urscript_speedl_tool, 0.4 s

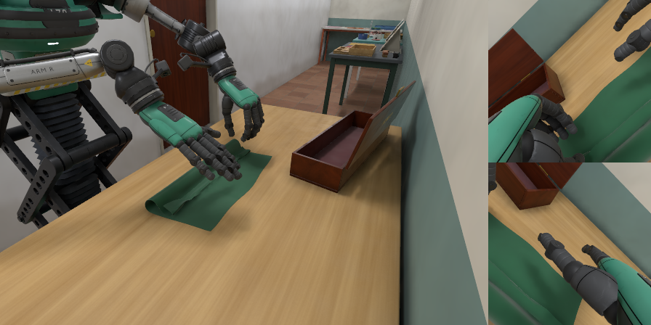R -103 280 478, -1 100 -1, 95 0 -32, 57, tips 95 77 70, 27 143 97, 4 154 102, -18 148 94, -40 123 85. L -7 280 663, -1 100 -1, -81 0 59, 26, tips 15 -26 124, 21 -67 125, 4 -68 125, -13 -68 121, -28 -70 109. Base. Camera 1134, 1 48 88, 100 -2 0

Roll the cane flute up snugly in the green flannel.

speedl(in_tool([0.010, -0.008, 0.006, -0.05, 0.00, -0.02]), a=5) # right
rq_move(57) # right
set_thumb([0.026, -0.038, -0.015]) # right
set_index([0.000, 0.000, 0.000]) # right
set_middle([0.000, 0.000, 0.000]) # right
set_ring([0.000, -0.007, 0.006]) # right
set_little([0.001, 0.003, -0.003]) # right
speedl(in_tool([-0.011, 0.005, -0.002, 0.00, 0.00, 0.00]), a=5) # left
rq_move(165) # left
set_thumb([0.001, 0.013, 0.001]) # left
set_index([0.000, -0.017, 0.000]) # left
set_middle([0.000, -0.013, 0.001]) # left
set_ring([0.000, -0.015, -0.002]) # left
set_little([0.000, -0.016, 0.000]) # left
set_base([0.000, 0.000, 0.000])
